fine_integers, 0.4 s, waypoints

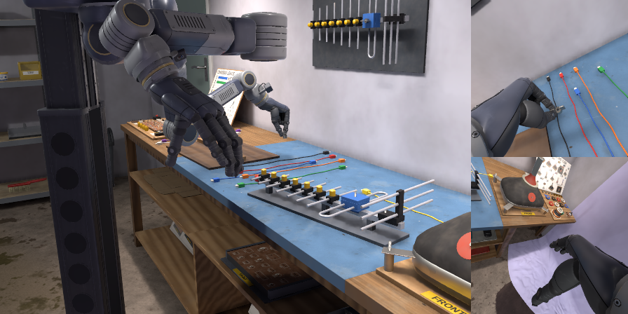R 291 -459 264, 0 0 -100, 94 -34 0, 96, tips 15 -12 123, 21 106 124, 4 106 125, -13 107 122, -28 104 102. L 424 521 113, 16 -10 -98, -81 -59 -7, 0, tips 15 -40 124, 17 -52 126, 6 -45 63, -10 -42 56, -22 -42 51. Base. Camera 412 -1166 452, -9 96 -24, 100 9 -4
29129,-45936,26405,-25672,-18036,26,9600,1496,-1205,12306,2111,10566,12423,396,10633,12532,-1254,10669,12162,-2815,10436,10223,42403,52082,11332,27683,-14243,3001,0,1514,-3956,12419,1668,-5225,12575,632,-4484,6280,-1002,-4213,5599,-2200,-4206,5079,0,0,0

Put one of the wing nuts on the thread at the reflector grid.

29120,-45961,26394,-25672,-18037,10,9600,1492,-1200,12307,2113,10562,12425,393,10631,12533,-1256,10666,12164,-2816,10434,10224,49793,38653,11300,27382,-14733,2942,0,1690,-5111,12022,1850,-4032,12114,632,-4485,6270,-1050,-4162,5665,-2164,-4208,5064,-1,0,-2
